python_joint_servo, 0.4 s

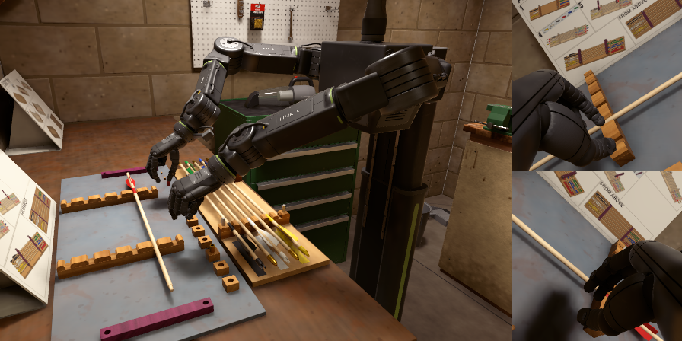R joints 98 20 -119 85 50 -52 89, 644 -63 81, 12 0 -99, 99 -1 12, 16, tips 13 25 105, 20 54 106, 5 54 105, -8 34 55, -18 33 50. L joints 100 38 -125 90 39 -32 95, 655 164 85, 21 -19 -96, -98 0 -21, 7, tips 12 -25 105, 13 -54 105, 6 -37 62, -8 -34 55, -18 -33 50. Torso joints 779. Base. Camera 811 831 445, -41 -84 -36, -90 43 1
right.servo_j([1.710, 0.351, -2.078, 1.480, 0.881, -0.909, 1.545])
right.gripper.move(0.016)
right.move_thumb(0.013, 0.025, 0.105)
right.move_index(0.020, 0.054, 0.106)
right.move_middle(0.005, 0.054, 0.105)
right.move_ring(-0.008, 0.034, 0.055)
right.move_little(-0.018, 0.033, 0.050)
left.servo_j([1.749, 0.664, -2.180, 1.579, 0.680, -0.558, 1.655])
left.gripper.move(0.007)
left.move_thumb(0.012, -0.025, 0.105)
left.move_index(0.013, -0.054, 0.105)
left.move_middle(0.006, -0.037, 0.062)
left.move_ring(-0.008, -0.034, 0.055)
left.move_little(-0.018, -0.033, 0.050)
torso.move(0.779)
base.move(0.000, 0.000, 0.000)

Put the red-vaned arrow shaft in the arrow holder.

right.servo_j([1.658, 0.264, -2.074, 1.227, 0.917, -0.802, 1.435])
right.move_thumb(0.012, 0.025, 0.105)
right.move_middle(0.006, 0.053, 0.105)
left.servo_j([1.704, 0.386, -2.141, 1.288, 0.924, -0.697, 1.407])
left.move_thumb(0.013, -0.026, 0.104)
left.move_middle(0.006, -0.036, 0.062)
left.move_ring(-0.008, -0.034, 0.054)
torso.move(0.777)
base.move(0.000, 0.000, -0.001)
